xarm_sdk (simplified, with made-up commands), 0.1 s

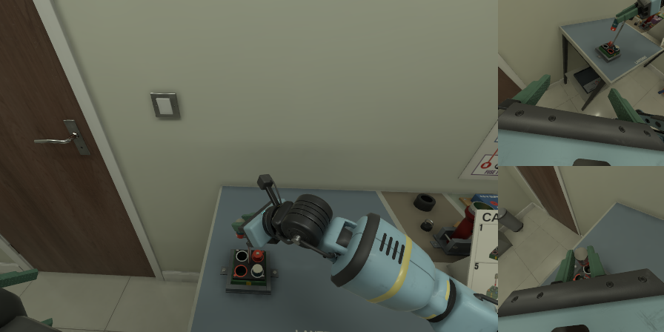R 489 160 187, 32 70 -64, 91 -42 0, 24. L 201 448 199, 76 -37 -53, -45 -89 -3, 110. Base. Camera 134 27 629, 77 25 -58, 31 -95 0
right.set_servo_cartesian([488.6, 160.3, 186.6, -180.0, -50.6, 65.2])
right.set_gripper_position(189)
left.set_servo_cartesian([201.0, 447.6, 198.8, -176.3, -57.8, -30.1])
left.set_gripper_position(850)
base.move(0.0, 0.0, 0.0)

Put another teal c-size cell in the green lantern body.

right.set_servo_cartesian([487.1, 160.1, 132.4, -180.1, -50.7, 65.3])
right.set_gripper_position(119)
left.set_servo_cartesian([201.0, 447.5, 199.2, -176.2, -57.8, -30.1])
base.move(0.1, -0.2, 0.0)
